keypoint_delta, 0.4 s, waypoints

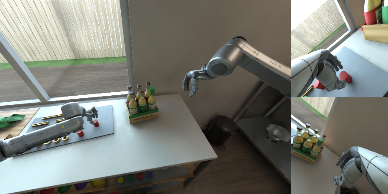R 226 354 461, 0 100 0, -17 0 99, 35, tips 14 25 134, 26 76 136, 7 77 135, -11 44 71. L -352 609 479, 0 100 0, 6 0 -100, 36, tips 14 -24 134, 26 -75 135, 7 -78 135, -11 -43 71. Base. Camera 1486, 0 65 76, 100 0 0

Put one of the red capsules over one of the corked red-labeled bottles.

R500500500500500495499500504t500500500m500501500r500500500 L501525500498500512500500488t501496500i500507500m500508500r500500500 B500500500
